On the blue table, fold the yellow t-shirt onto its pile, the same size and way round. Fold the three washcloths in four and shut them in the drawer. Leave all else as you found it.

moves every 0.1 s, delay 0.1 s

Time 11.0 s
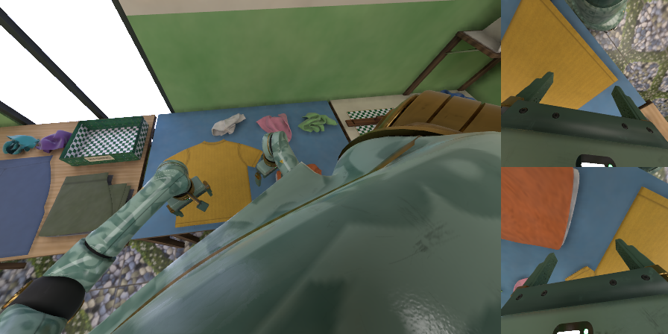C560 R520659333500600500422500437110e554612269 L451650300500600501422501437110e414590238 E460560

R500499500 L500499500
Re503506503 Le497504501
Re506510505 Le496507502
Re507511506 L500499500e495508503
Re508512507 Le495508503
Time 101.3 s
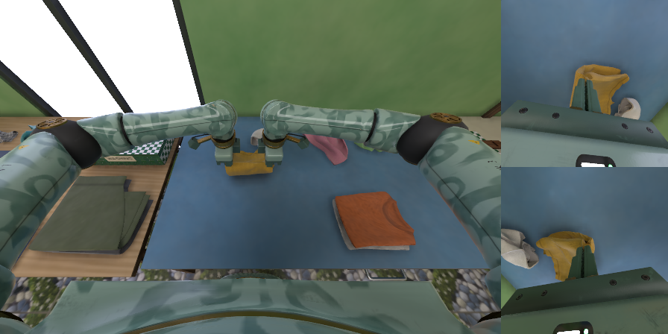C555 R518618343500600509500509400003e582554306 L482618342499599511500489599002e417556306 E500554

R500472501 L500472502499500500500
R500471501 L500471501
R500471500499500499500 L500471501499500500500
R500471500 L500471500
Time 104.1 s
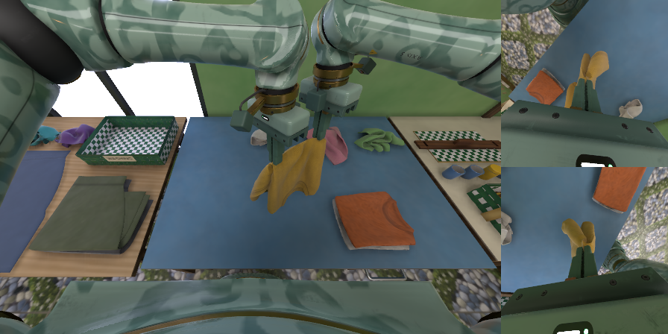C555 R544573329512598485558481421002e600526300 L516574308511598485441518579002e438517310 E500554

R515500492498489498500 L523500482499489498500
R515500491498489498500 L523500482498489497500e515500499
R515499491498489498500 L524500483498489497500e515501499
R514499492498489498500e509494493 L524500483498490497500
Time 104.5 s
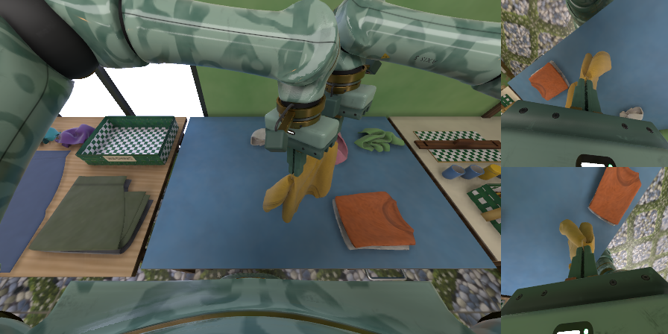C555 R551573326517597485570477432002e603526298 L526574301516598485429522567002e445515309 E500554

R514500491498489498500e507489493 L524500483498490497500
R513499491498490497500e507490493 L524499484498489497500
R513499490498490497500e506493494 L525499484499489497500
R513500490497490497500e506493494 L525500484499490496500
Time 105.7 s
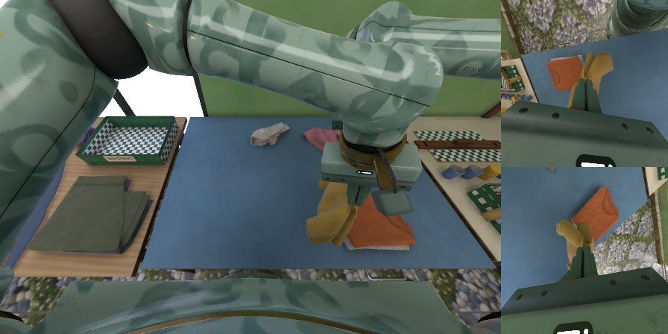C555 R564574317532594486586465463002e611519291 L551574285531594487413534537002e463513305 E500554

hold
L499500500
L498500500
R500500499
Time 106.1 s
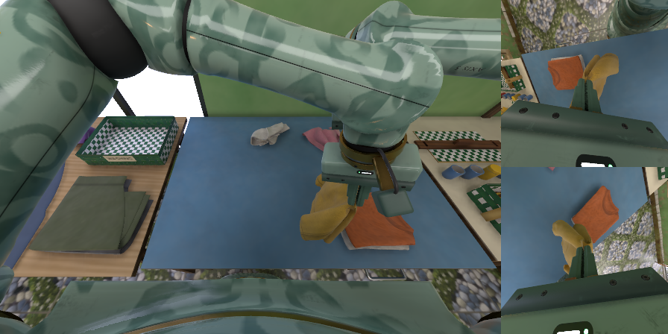C555 R564574317532594486586465463002e611519291 L551574285531594487413534537002e463513305 E500554

hold
hold
hold
hold
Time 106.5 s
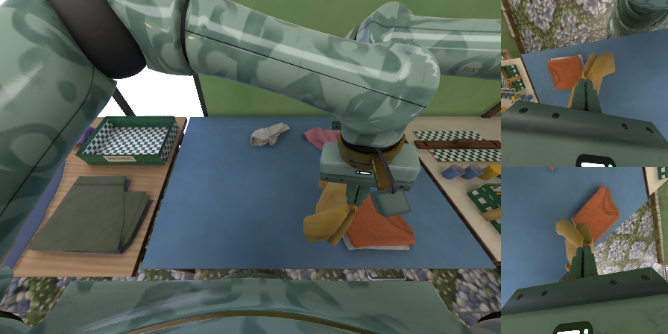C555 R564574317532594486586465463002e611519291 L551575285531594487413534537002e463513305 E500554

hold
hold
hold
hold
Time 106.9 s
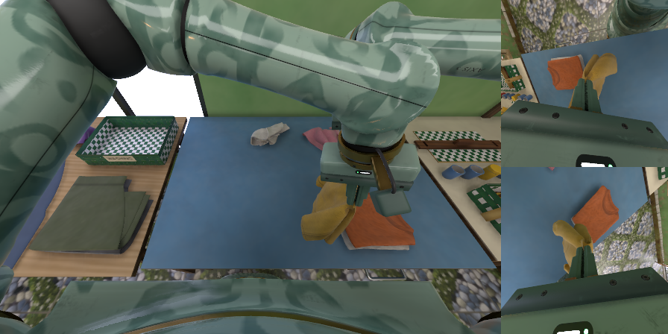C555 R564574317532594486586465463002e611519291 L551575285531594487413534537002e463513305 E500554

hold
hold
hold
hold
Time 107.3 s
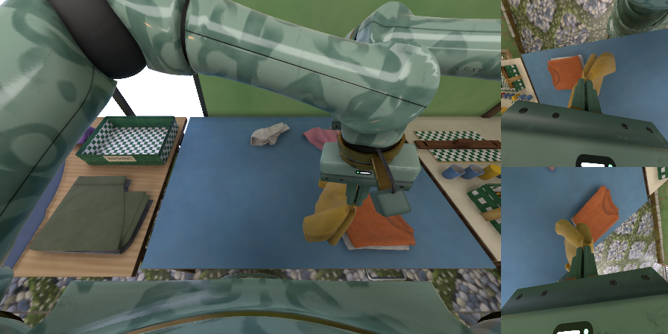C555 R564574317532594486586465463002e611519291 L551575285531594487413534537002e463513305 E500554

B499497501
B497493504
L501500499 B496489507
B495486509
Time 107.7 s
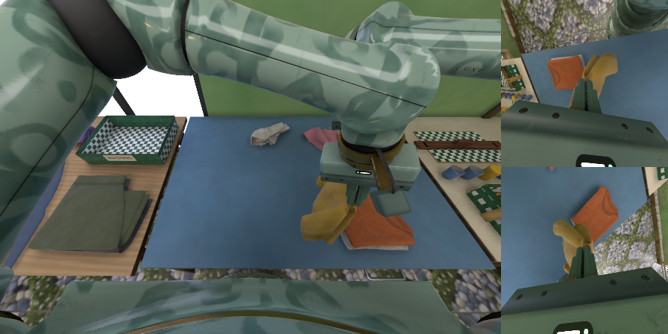C555 R565574317532594486586465463002e611519290 L551574285531594487413534537002e463513305 E500554

B493482511
B492478513
B491475515
B490472517
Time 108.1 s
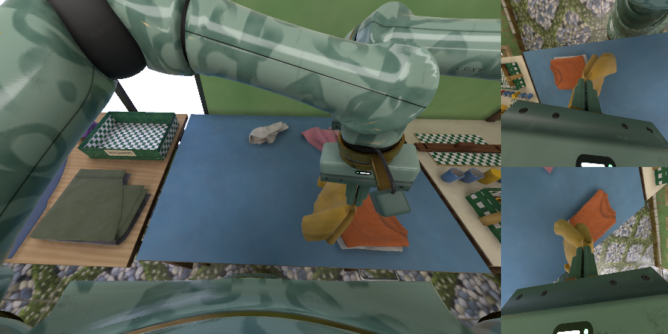C555 R565574317532594486586465463002e611519291 L551575285531594487413534537002e463513305 E500554

B489469519
B488467521
B487464522
B486461523
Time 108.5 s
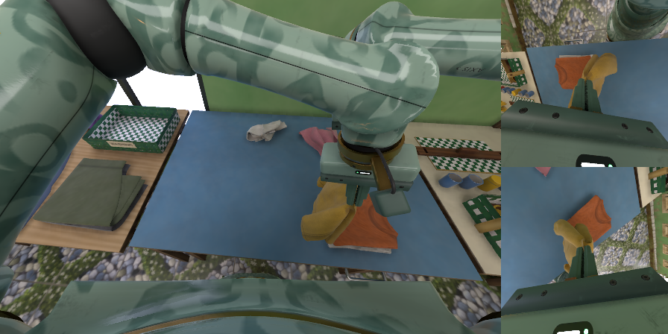C555 R564574317532594486586465463002e611519291 L551575285531594487413534537002e463513305 E500554

B485459525
B485458526
B484457526
B484456527
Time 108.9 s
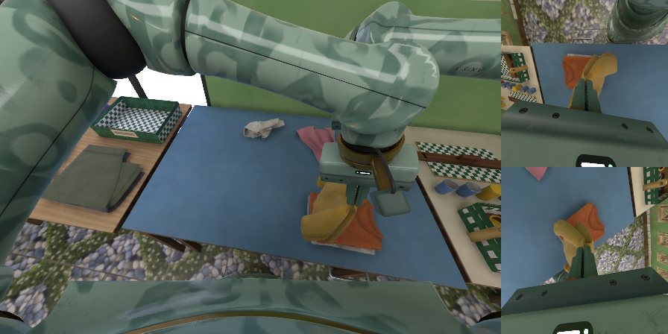C555 R564574317532594486586465463002e611519291 L551575285531594487413534537002e463513305 E500554

B484455528
B484454528
B484454528
B484455528
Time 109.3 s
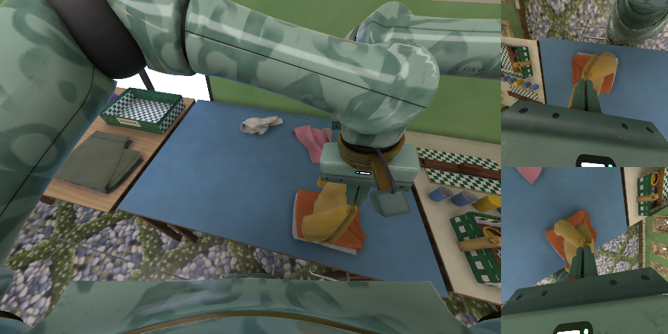C555 R564574317532594486586465463002e611519291 L551575285531594487413534537002e463513305 E500554

B484455527
B484456526
B485458526
B485459525
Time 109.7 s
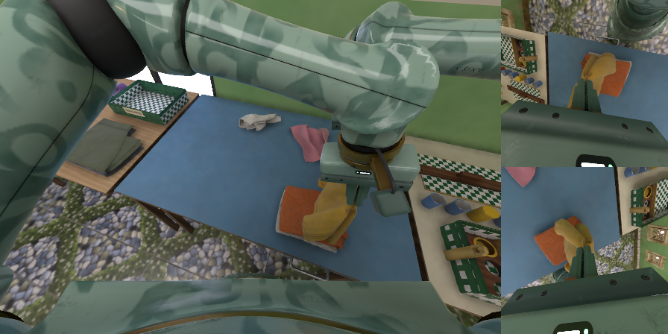C555 R564574317532594486586465463002e611519291 L551575285531594487413534537002e463513305 E500554

B486461524
B487463523
B488465521
B488468520
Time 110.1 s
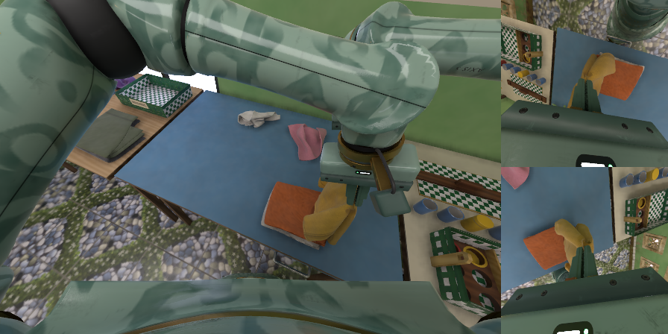C555 R564574317532594486586465463002e611519291 L551575285531594487413534537002e463513305 E500554

B489471518
B491474516
B492478514
B493481511
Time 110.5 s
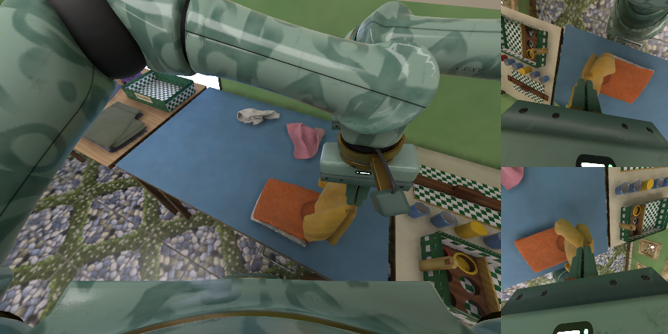C555 R564574317532594487586465463002e611519291 L551575285531594487413534537002e463513305 E500554

B494484509
B495488507
B497492505
B498496503
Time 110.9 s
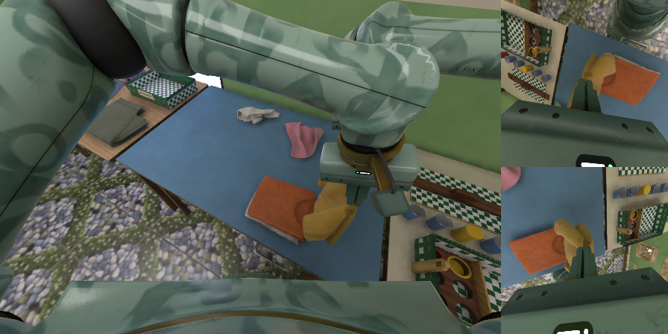C555 R564574317532594486586465463002e610519291 L551575285531594487413534537002e463513305 E500554

hold
hold
hold
hold
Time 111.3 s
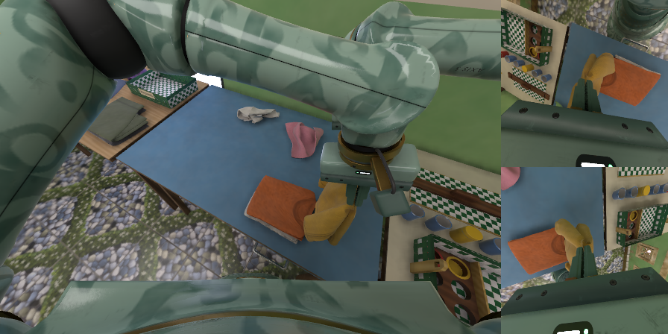C555 R564574317532594486586465463002e611519291 L551575285531594487413534537002e463513305 E500554

hold
hold
hold
hold
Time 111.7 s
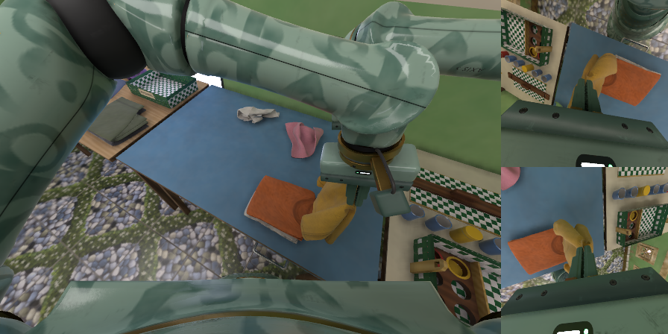C555 R564574317532594486586465463002e611519291 L551575285531594487413534537002e463513305 E500554

hold
hold
hold
hold
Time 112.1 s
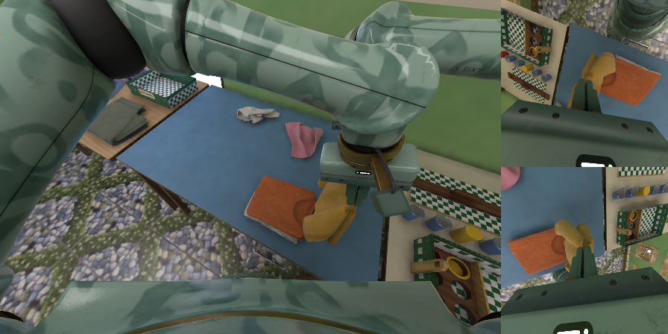C555 R564574317532594486586465463002e611519291 L551575285531594487413534537002e463513305 E500554

hold
hold
hold
hold
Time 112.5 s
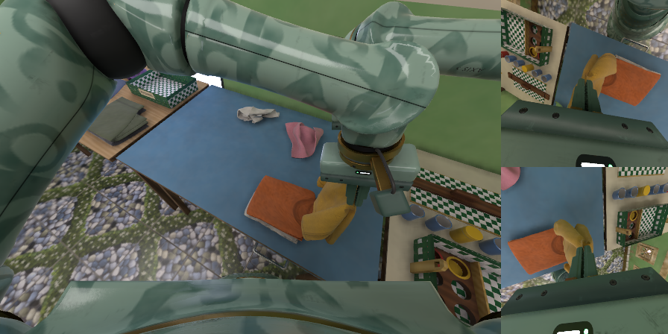C555 R564574317532594486586465463002e611519291 L551575285531594487413534537002e463513305 E500554

hold
hold
hold
R501500499 L500500499
R504500496500500499500 L504500497500501499500
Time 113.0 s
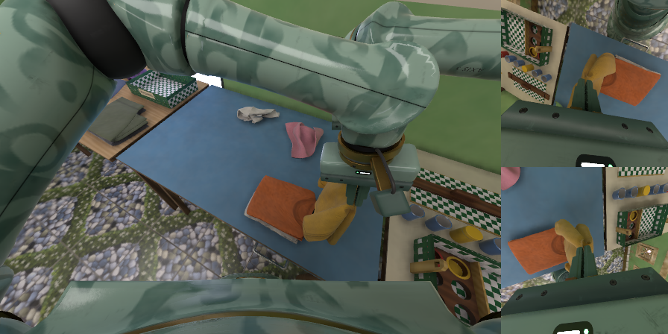C555 R564574317532594486586465463002e611519291 L551575285531594487413534537002e463513305 E500554

R509500493499501498500 L509500493499501498500
R516500489498501498500 L514500489498501497500
R520502487498502497500e511492487 L517502487498502496500
R520506486498502495500 L518505487498503495500
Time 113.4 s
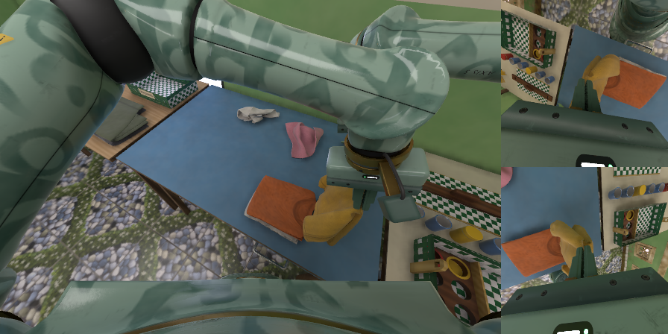C555 R569574314534593485585463462002e614519288 L554575282533593485415537537002e466514304 E500554

R517510487497502495500 L515508488498502494500
R509517493497501495500 L507515494498501495500
R501521499498500496500 L500520499498501496500
R496523501499499497500 L496523502498500496500
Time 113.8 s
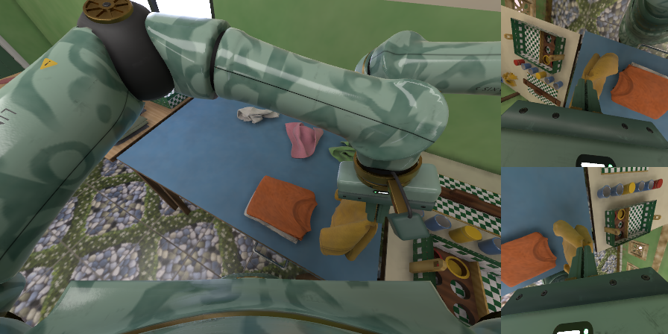C555 R575580310540590481581456461002e616519286 L560580278539590481419544539002e468520305 E500554

R494523502499500498500 L494523502
R491521503 L491522503
R488518505500500499500 L488519505500500499500
R483514507 L483514508
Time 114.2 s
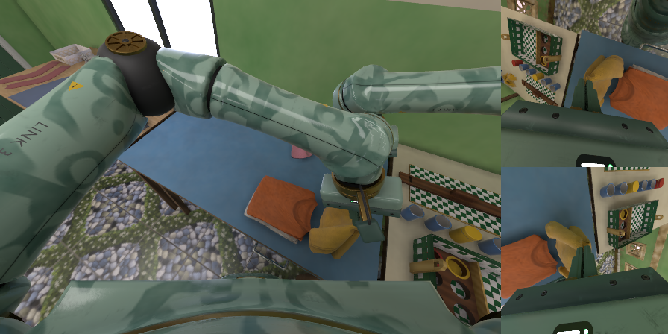C555 R573590311543588479579452462002e612525291 L558590279543588479420547538002e465527307 E500554

R479510509 L479510509
R478507510 L477507510
R478506510 L477506510
R478506510 L478507509
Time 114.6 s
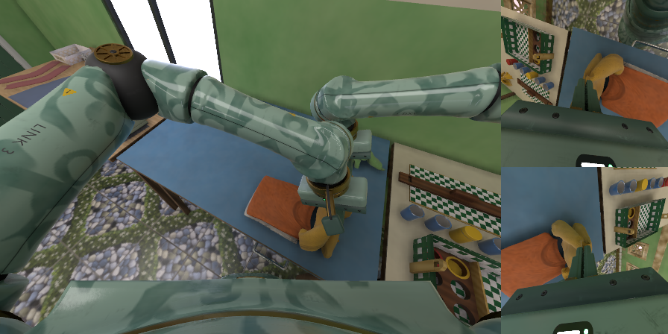C555 R565595315543587479579452462002e605528297 L550595283544588480421548538002e457531310 E500554

R478507510 L478508509
R478507509 L478508510
R478507509 L478507510
R479507510 L478507509
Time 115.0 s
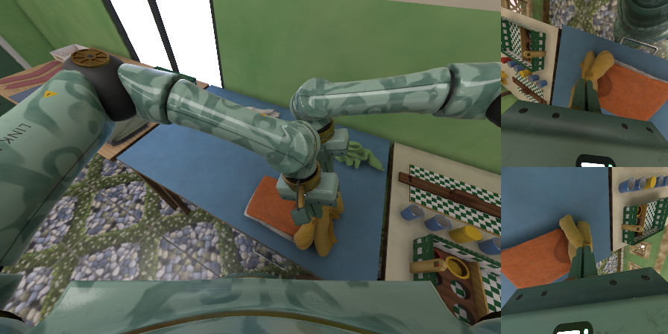C555 R555598320543587478579452462002e595530303 L540598288544588480421548538002e447533312 E500554

R480507510 L479507509
R484505507 L484505507
R490503504 L490503504
R496501501 L496501501
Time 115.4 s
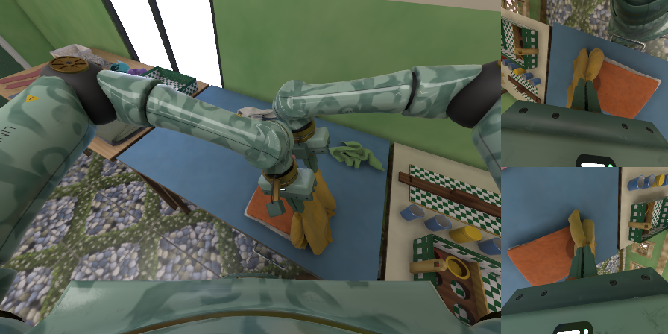C555 R547601324543588478579452462002e586533307 L531601292544588480421548538002e438535312 E500554

hold
R500499500
R500499500
hold
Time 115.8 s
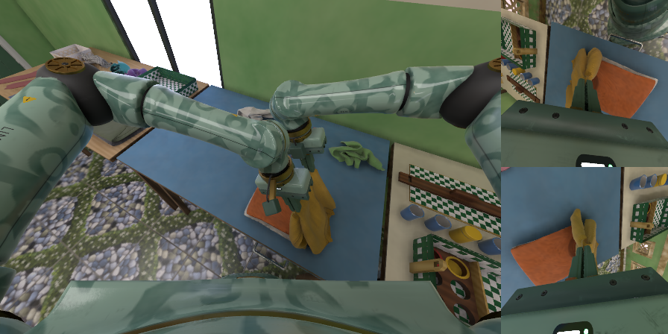C555 R545601324543588479579452462002e585533307 L530601292543588480421548538002e437535312 E500554

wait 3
L501499499
hold
L500499500
hold
R498501500 L497500501
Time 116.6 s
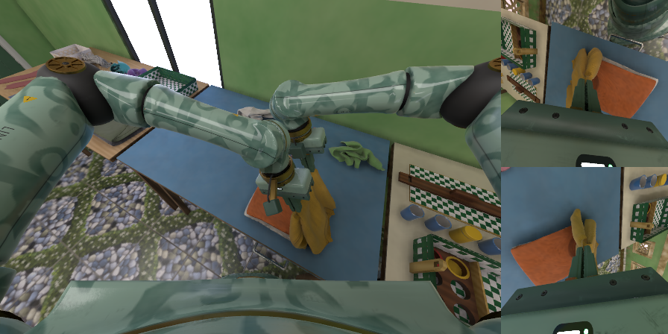C555 R545601324543588479579452462002e585533307 L531601292543588480421548538002e437535312 E500554

R494503502 L494503502
R489505505 L489506504
R485508507 L485508506
R482510507 L483510507
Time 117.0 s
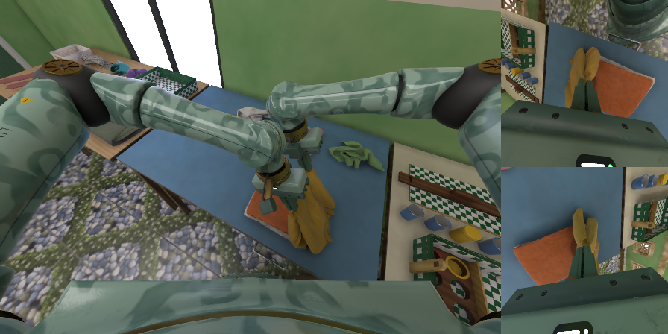C555 R543603326543588478579452462002e582534308 L528603294543588480421548538002e434536312 E500554

R482511507501499500500 L482511508
R483511508 L483512508
R484512507 L483513507
R484513507 L483513507
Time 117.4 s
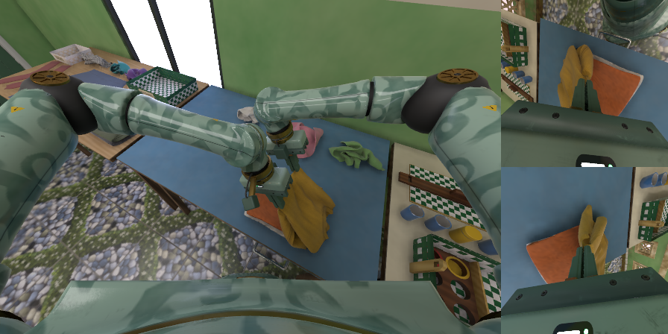C555 R535608329544587479579452463002e574539310 L521607297544588480421548538002e427540311 E500554

R484514507e483517501 L484513507
R484514507 L485514506
R485515507 L485515506
R486515506 L485515506
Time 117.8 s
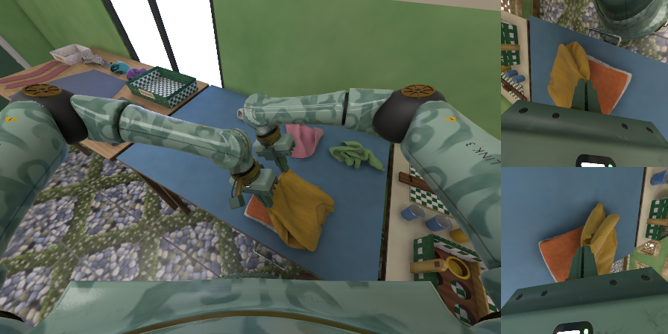C555 R529614332544588479579452463002e566545311 L514613300544588480421548538002e420544309 E500554

R486515505 L486516506
R487516506500500499500 L487517506499500499500
R488517506 L488517505
R488517505 L488517505500500499500
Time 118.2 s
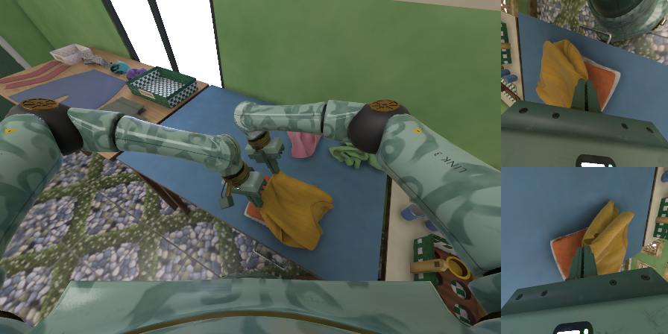C555 R522621335544587478579451463002e556551310 L507621303544587479421549538002e415549307 E500554

R489517505501500499500 L489517505500500499500
R489518505500500498500 L490518504499500498500
R489519505 L490518504
R491516504500499499500 L491516504500500499500
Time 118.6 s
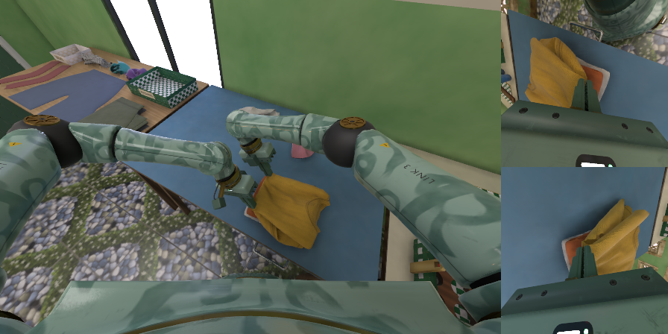C555 R517629338546586477577449463002e545558307 L503629305546586478422551537002e411555304 E500554

R495511502 L494511502500500499500
R497506501 L497506501
hold
R499500500500500500500
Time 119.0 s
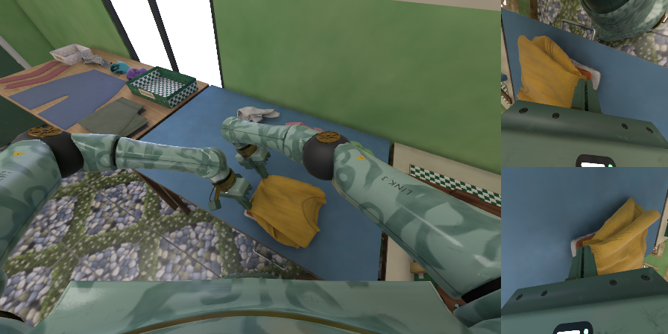C555 R515634339547585477577448463002e537562303 L500634307547585478423552537002e409558302 E500554

R500500500
hold
hold
R498500501501500501514 L499499500500500500514
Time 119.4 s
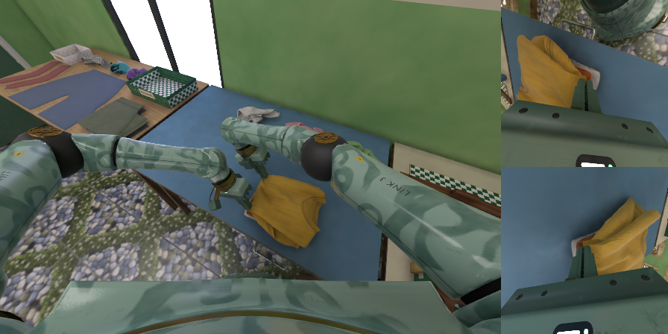C555 R515634339547585477577448463002e537562303 L500634307547585478423552537002e409558302 E500554

R497497502501500502500 L498496501501500501500
R499488501502500505500 L499488500502500505500
R502479500504500508512 L502480499503500508512
R507473498504500510500 L505476497504500510500
